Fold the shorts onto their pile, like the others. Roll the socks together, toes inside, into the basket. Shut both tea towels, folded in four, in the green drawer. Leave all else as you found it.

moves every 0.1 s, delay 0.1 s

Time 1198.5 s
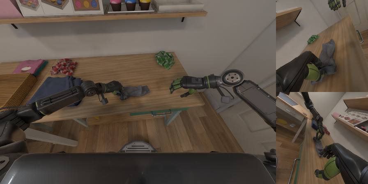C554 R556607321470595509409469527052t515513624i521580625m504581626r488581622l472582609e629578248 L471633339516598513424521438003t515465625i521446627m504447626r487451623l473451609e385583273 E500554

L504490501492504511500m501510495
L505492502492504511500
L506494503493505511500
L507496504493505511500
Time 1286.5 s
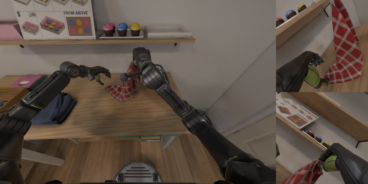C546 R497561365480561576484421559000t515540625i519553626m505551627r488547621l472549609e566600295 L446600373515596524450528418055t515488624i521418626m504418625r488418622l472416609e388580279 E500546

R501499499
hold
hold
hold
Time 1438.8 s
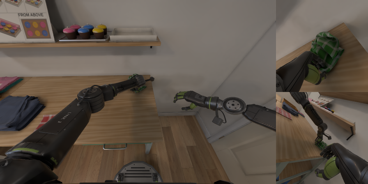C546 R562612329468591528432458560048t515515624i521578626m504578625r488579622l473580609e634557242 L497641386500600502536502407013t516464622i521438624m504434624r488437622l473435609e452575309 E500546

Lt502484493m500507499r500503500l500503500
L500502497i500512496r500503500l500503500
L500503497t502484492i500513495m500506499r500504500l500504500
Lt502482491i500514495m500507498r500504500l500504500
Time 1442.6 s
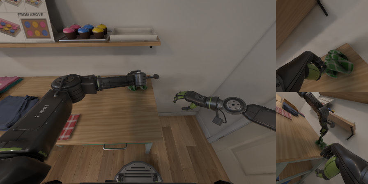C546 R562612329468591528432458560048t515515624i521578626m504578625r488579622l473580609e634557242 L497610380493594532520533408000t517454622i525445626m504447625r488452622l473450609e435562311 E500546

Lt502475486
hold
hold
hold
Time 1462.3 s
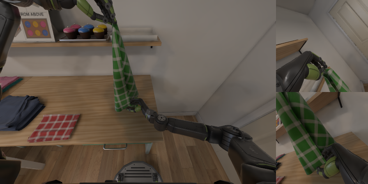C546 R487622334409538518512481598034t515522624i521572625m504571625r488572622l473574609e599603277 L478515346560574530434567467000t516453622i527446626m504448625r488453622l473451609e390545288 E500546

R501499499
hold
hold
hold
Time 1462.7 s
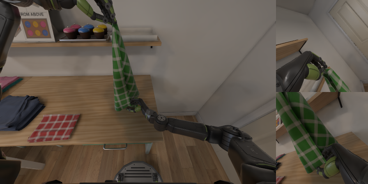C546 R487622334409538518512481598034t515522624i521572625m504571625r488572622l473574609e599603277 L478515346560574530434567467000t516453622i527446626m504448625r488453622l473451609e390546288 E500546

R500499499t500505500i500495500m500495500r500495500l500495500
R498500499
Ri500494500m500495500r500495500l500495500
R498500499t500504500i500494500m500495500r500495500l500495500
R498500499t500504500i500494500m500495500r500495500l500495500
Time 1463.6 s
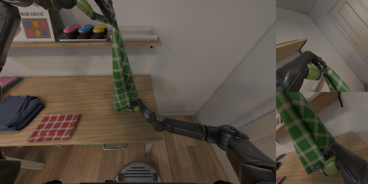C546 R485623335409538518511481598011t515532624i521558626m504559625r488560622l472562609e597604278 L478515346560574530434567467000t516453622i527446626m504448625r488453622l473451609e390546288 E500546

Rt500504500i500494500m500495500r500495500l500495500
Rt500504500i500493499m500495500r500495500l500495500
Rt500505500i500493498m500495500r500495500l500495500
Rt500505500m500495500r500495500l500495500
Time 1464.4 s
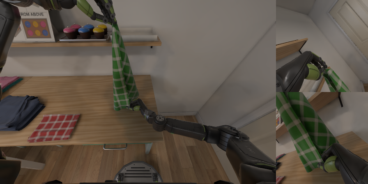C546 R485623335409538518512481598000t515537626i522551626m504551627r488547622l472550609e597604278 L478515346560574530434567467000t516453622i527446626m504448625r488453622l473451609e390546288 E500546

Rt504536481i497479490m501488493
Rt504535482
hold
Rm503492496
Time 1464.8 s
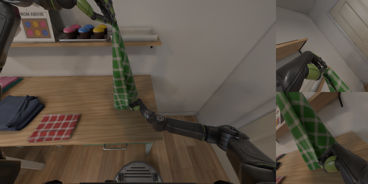C546 R485623335409538518512481598000t515541624i522550626m502547625r488547622l473549609e597604278 L478515346560574530434567467000t516453622i527446626m504448625r488453622l473451609e390546288 E500546

hold
Rm501491495
hold
hold
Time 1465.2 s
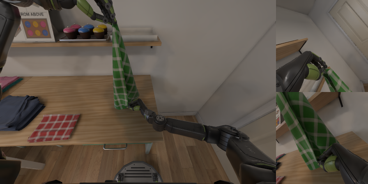C546 R485623335409538518512481598000t517541624i523550626m508548626r488547622l473549609e597604278 L478515346560574530434567467000t516453622i527446626m504448625r488453622l473451609e390546288 E500546

hold
hold
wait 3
R512495498503496499500 L501502498500498500500
R524491497505492499500 L501506497499496500500
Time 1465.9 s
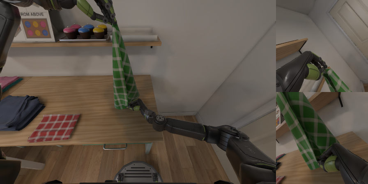C546 R485623335409538518511481598000t516541624i523550626m508548626r488547622l473549609e597604278 L478515346560574530434567467000t516453622i527446626m504448625r488453622l473451609e390546288 E500546

R530489496506491499500 L501507497499494500500
R530489495506491499500 L501507497499494501500
R529490496506490498500 L500507497499494501500
R528490497506490498500 L500506498499494501500
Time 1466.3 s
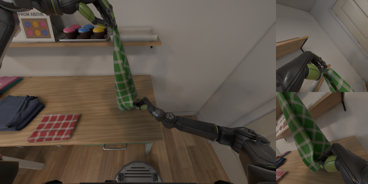C546 R496619333408538510499473596000t516541624i523550626m507548626r488547622l473549609e608598272 L478519345557575534436566461000t516453622i527446626m504448625r488453622l473451609e388546286 E500546

R527490500505492499500 L499507498499494501500
R526490502505493499500 L498507498499494501500
R526490504505493499500 L497506497499494501500
R526490504504493499500 L497505497499494501500
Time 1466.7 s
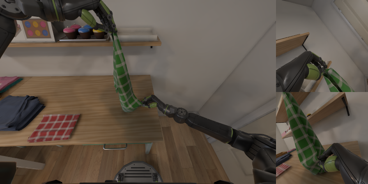C546 R508615333408540501486466593000t516542624i522550626m507548626r488547622l473549609e615596264 L477522345553576537439565454000t516453622i527446626m504448625r488453622l473451609e385545283 E500546

R527490504504493499500 L498505497500494500500
R526490504504493499500e505498493 L498506498500494500500
R526490504504493499500e505496496 L497507498499494501500
R526489504505493499500e504496498 L497506497499494501500
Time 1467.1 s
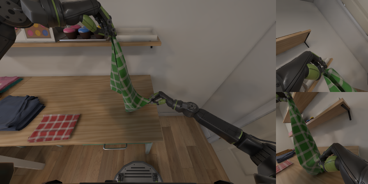C546 R519611335409542494476461589000t516542624i522550626m507548626r488547622l473549609e617597259 L476525345549577541443564448000t516453622i527446626m504448625r488453622l473451609e383545281 E500546

R525489503505493499500e502499498 L498506497499494501500
R524490503504494499500e499502499 L498506497499495501500
R515494502502496500500 L498503498
L499500498500499500500
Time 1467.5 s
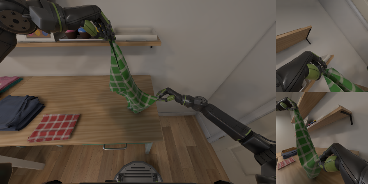C546 R531606337411544488466455583000t516542624i522550626m507548626r488547622l473549609e618596258 L474528344544578544447562442000t516453622i527446626m504448625r488453622l473451609e382545279 E500546

L499499499500499500500
hold
hold
hold
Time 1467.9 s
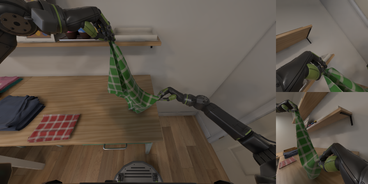C546 R532607337411543487466455582000t516542624i522550626m507548626r488547622l473549609e618596258 L474529344543578544448562441000t516453622i527446626m504448625r488453622l473451609e382545279 E500546

hold
hold
hold
hold
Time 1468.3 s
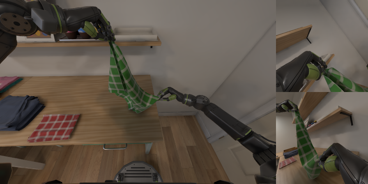C546 R532606337411543487466455582000t516542624i522550626m507548626r488547622l473549609e618596258 L474529344543578544448562441000t516453622i527446626m504448625r488453622l473451609e382545279 E500546

R503491499503499496500 L497502498500498500500
R507483500506499492500 L493505497499495501500
R509479501507499490500 L491506497499494501500
R509479501507498490500 L491506497499495501500
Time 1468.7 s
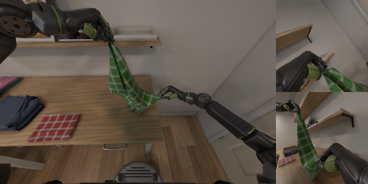C546 R533603337414549488463453580000t516542624i523550626m507548626r488547622l473549609e620593258 L473530344541579545450561439000t516453622i527446626m504448625r488453622l473451609e381545278 E500546

R509480501507498491500 L491507497499495501500
R508480501507499491500 L492506497499494501500
R508480501507499491500 L492506497499494501500
R509480501507498491500 L491506497499495501500
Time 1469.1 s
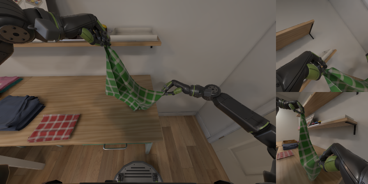C546 R537596338422562492454451574000t516542624i523550626m507548626r488547622l473549609e623585260 L469533343536580547454560434000t516453622i527446626m504448625r488453622l473451609e379545275 E500546

R509480500507498491500 L491506498499495501500
R508479500506498491500 L492506498499494501500e496498494
R508480501506499491500 L492506497500494501500
R508480501507499490500 L492505497500495500500
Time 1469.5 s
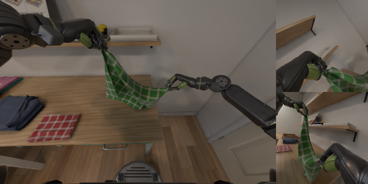C546 R541588339431572496445451568000t516542624i522550626m507548626r488547622l473549609e625578261 L465536343531581549459558430000t516453622i527446626m504448625r488453622l473451609e378545273 E500546

R508480500507498490500 L492506497499495500500
R508480500507499491500 L491506497499494501500
R506481500506504493500 L492506498499495501500
R504481499505509495500 L493505498499496501500
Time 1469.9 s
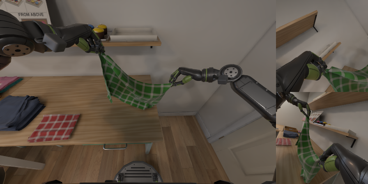C546 R546579340443582504437453562000t516542624i522550626m507548626r488547622l473549609e627571262 L461540342526582551465557426000t516453622i527446626m504448625r488453622l473451609e376546270 E500546

R503481499504511496500 L494505497499496501500
R503481499504512497500 L494505497500496501500
R503482499504512496500 L493505498500496500500
R503483499504512496500 L493505498499495500500
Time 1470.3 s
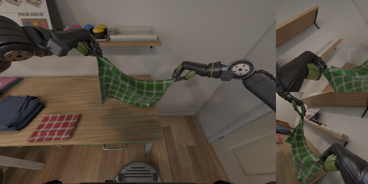C546 R547573341449585517444453568000t516542624i522550626m507548626r488547622l473549609e629567260 L458542342522583551468556423000t516453622i527446626m504448625r488453622l473451609e376546269 E500546

R503482500504512496500 L493505498499495501500
R503482499504512496500 L494505498500496501500
R503482499504511496500e500490502 L494505498499496500500
R503482499504511496500 L493505498499496500500
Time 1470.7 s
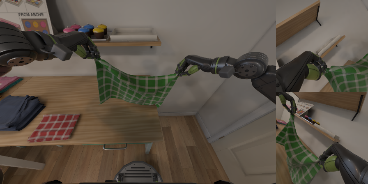C546 R549566341459586530454452575000t516542624i522550626m507548625r488547622l473549609e630562258 L455545342518583552473555421000t516453622i527446626m504448625r488453622l473451609e375547268 E500546

R503481499504512496500 L493505498500496501500
R502481499504512496500 L494505498500496501500
R502482500504512496500 L493506498499496501500
R502483500504512496500 L493505498499496500500
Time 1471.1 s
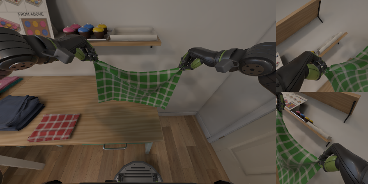C546 R551557342472586542465450579000t517542624i522550626m507548625r488547622l473549609e629559262 L452547341514584552478554419000t516453622i527446626m504448625r488453622l473451609e374548266 E500546

R503482499504512496500 L494505498499496500500
R503483499504511496500 L494504498500496501500
R501489499 L496502498500497501500
R500496499501502499500
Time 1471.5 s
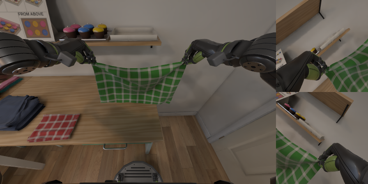C546 R553550343484585550475447581000t517542624i522550626m508548625r488547622l473549609e627557266 L450550341511585552482553417000t516453622i527446626m504448625r488453622l473451609e374548266 E500546

hold
hold
hold
hold
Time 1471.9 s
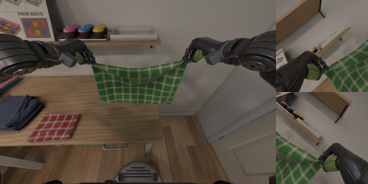C546 R553550343485585551476447581000t517542624i522550626m508548625r488547622l473549609e627557267 L449550341510585552483553417000t516453622i527446626m504448625r488453622l473451609e374548266 E500546

hold
hold
hold
hold
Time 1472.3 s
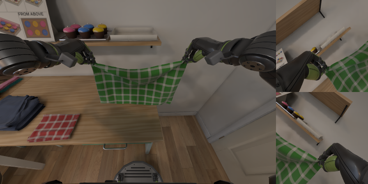C546 R553550343485585551476447581000t517542624i522550626m508548625r488547622l473549609e627557267 L449550341510585552483553417000t516453622i527446626m504448625r488453622l473451609e374548266 E500546

hold
hold
hold
hold
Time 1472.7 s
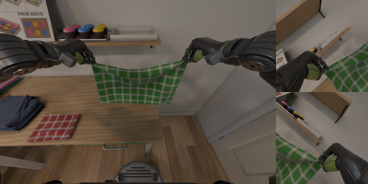C546 R553550343485585551476447581000t517542624i522550626m508548625r488547622l473549609e627557267 L449550341510585552483553417000t516453622i527446626m504448625r488453622l473451609e374548266 E500546

hold
hold
hold
hold
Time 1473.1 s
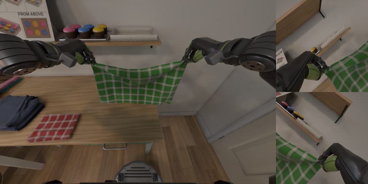C546 R553550343485585551476447581000t517542624i522550626m508548625r488547622l473549609e627557267 L449550341510585552483553417000t516453622i527446626m504448625r488453622l473451609e374548266 E500546

hold
hold
hold
hold
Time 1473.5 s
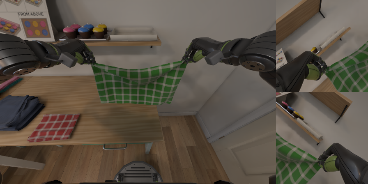C546 R553550343485585551476447581000t517542624i522550626m508548625r488547622l473549609e627557267 L449550341510585552483553417000t516453622i527446626m504448625r488453622l473451609e374548266 E500546

R501499499 L499499499
R502499499 L498499499
R503499498 L498499498
R503499498 L498499498500500499500
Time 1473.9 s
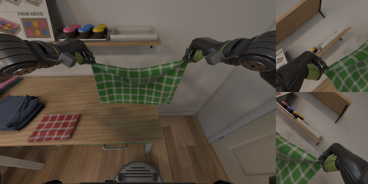C546 R553550343485585551476447581000t517542624i522550626m508548625r488547622l473549609e627557267 L449550341510585552483553417000t516453622i527446626m504448625r488453622l473451609e374548265 E500546

R503499499 L497499498
R503499499 L497499499
R503499499 L498499499
R503499499 L498499499
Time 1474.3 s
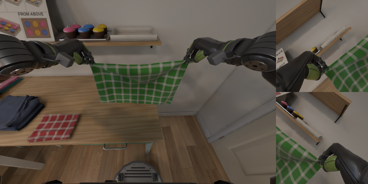C546 R554550343485585551476447581000t517542624i522550626m508548625r488547622l473549609e628557266 L448550341511585552483553417000t516453622i527446626m504448625r488453622l473451609e373549264 E500546

hold
hold
hold
hold
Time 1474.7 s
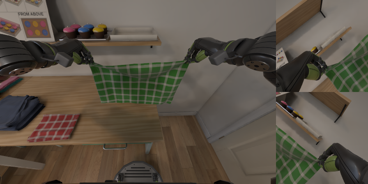C546 R555550343485585551476447581000t517542624i522550626m508548625r488547622l473549609e628557265 L447550341511585552483553417000t516453622i527446626m504448625r488453622l473451609e373549264 E500546

hold
hold
hold
hold
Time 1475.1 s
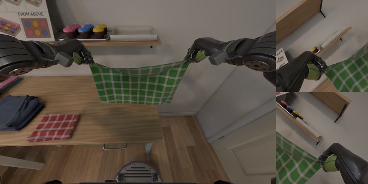C546 R555550343485585551476447581000t517542624i522550626m508548625r488547622l473549609e628557265 L447550341511585552483553417000t516453622i527446626m504448625r488453622l473451609e373549264 E500546

hold
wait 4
L499499498
R501499498 L498499498
L498498499
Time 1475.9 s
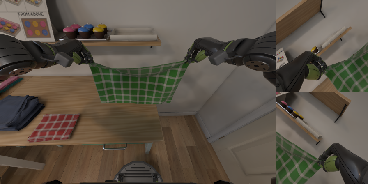C546 R555550343485585551476447581000t517542624i522550626m508548625r488547622l473549609e628557265 L447550341511585552483553417000t516453622i527446626m504448625r488453622l473451609e373549263 E500546

R502499498 L498498499
hold
R502499499 L498499499501500501500
hold
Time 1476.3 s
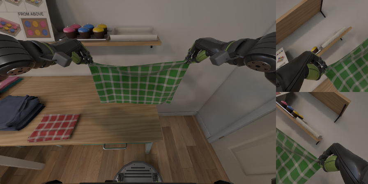C546 R556550343485585551476447581000t517542624i522550626m508548625r488547622l473549609e628557264 L447550341511585552483553417000t516453622i527446626m504448625r488453622l473451609e373549263 E500546

L499499498500500500500
L500499498
hold
L500499499
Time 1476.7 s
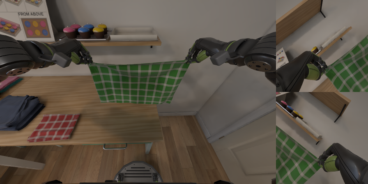C546 R556550343485585551476447581000t517542624i522550626m508548625r488547622l473549609e628557264 L446550341511585552483553417000t516453622i527446626m504448625r488453622l473451609e372549262 E500546

hold
R501498499499500501500 L499499499
L499500499
hold
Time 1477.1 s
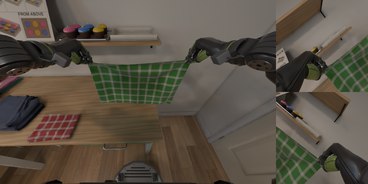C546 R556550343484585550476448582000t517542624i522550626m508548625r488547622l473549609e628557264 L446550341511585552483553417000t516453622i527446626m504448625r488453622l473451609e372549262 E500546

R500499499 L499499499
hold
hold
hold
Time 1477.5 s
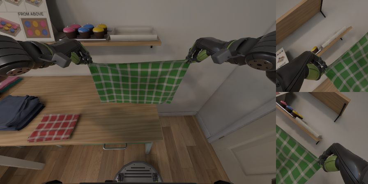C546 R556550343484585550476448582000t517542624i522550626m508548625r488547622l473549609e628557264 L446550341511585552483553417000t516453622i527446626m504448625r488453622l473451609e372549262 E500546

R501499498
R501499498501500499500
R501499499 L499499498
R502499499
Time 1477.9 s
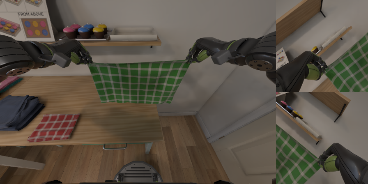C546 R557550343485585551476447581000t517542624i522550626m508548625r488547622l473549609e629557264 L446550341511585552483553417000t516453622i527446626m504448625r488453622l473451609e372549262 E500546

L499499499
hold
R500499499
hold
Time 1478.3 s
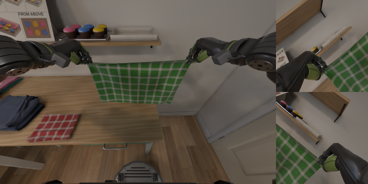C546 R557550343485585551476447581000t517542624i522550626m508548625r488547622l473549609e629557263 L446550341511585552483553417000t516453622i527446626m504448625r488453622l473451609e372549262 E500546

hold
hold
hold
hold
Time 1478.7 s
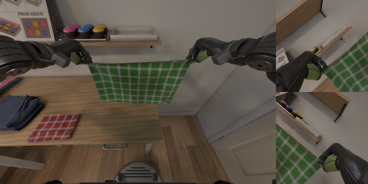C546 R557550343485585551476447581000t517542624i522550626m508548625r488547622l473549609e629557263 L446550341511585552483553417000t516453622i527446626m504448625r488453622l473451609e372549262 E500546

hold
hold
hold
B497502500
B489507500
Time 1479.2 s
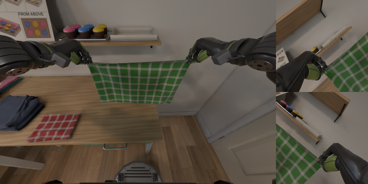C546 R557550343485585551476447581000t517542624i522550626m508548625r488547622l473549609e629557263 L446550341511585552483553417000t516453622i527446626m504448625r488453622l473451609e372549262 E500546

L498498497 B478514500
B467521500
B458526500
B451530500
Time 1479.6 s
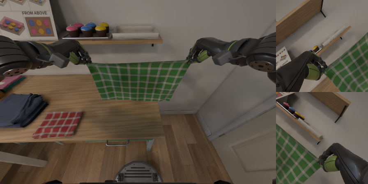C546 R556550342485585550476447581000t517542624i522550626m508548625r488547622l473549609e626556259 L445550339510585552483553417000t516453622i527446626m504448625r488453622l473451609e369549256 E500546

B447532500
L501500501499500500500 B446533500
B448533500
B452531500
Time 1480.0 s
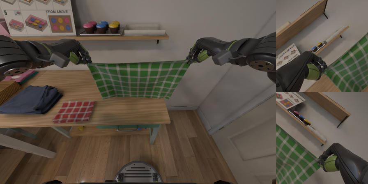C546 R557549343485585551476447581000t517542624i522550626m508548625r488547622l473549609e629557264 L446549340511585552483553417000t516453622i527446626m504448625r488453622l473451609e372549262 E500546

B457527500
B465522501
B474516501
B485509500
